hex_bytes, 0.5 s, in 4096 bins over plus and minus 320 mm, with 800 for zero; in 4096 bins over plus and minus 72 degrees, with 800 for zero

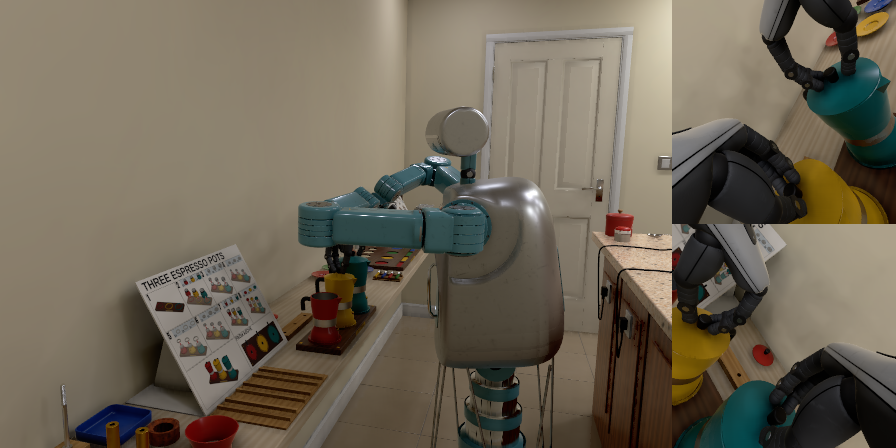R 53 347 1652, -2 100 0, -100 -2 -4, 23, tips 15 28 124, 24 66 126, 6 66 125. L 11 366 1517, -1 100 -2, 68 -1 -74, 12, tips 15 -33 125, 24 -60 125, 6 -59 126. Base. Camera 551, 0 16 99, 100 0 0

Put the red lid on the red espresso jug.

800800800800800800C2B800800800800800800800800800800800800800800800C137FF81E7F98007DB8008007DC7F9800800800
